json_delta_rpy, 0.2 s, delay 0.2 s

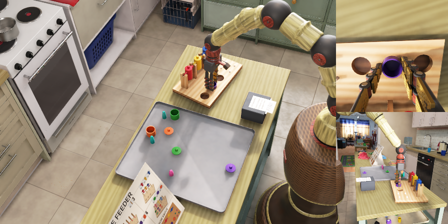R 523 -410 51, 0 0 -100, 52 85 0, 43. Base. Camera 557 1011 1580, 9 -63 -77, -100 -6 -7

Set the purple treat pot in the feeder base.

{"arm": {"grip": 0.48}}
